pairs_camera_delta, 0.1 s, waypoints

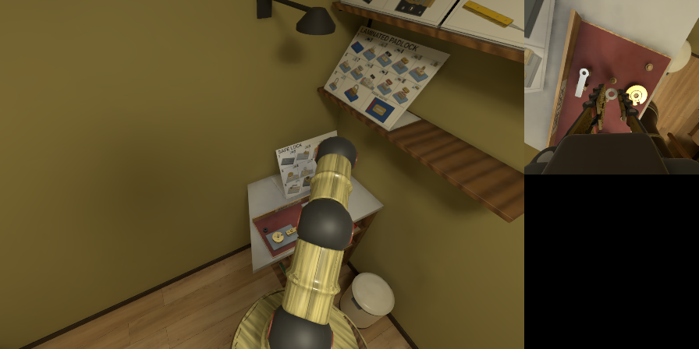R 287 181 1241, 1 70 72, 76 46 -45, 24. Base. Camera 1085, 0 -70 -71

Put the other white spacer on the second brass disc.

position x=-71 y=+21 z=-54 rotation rx=-0.3 ry=-0.1 rz=+0.1 grip=-10 | base forward=+0 left=+0 turn_left=+0.1
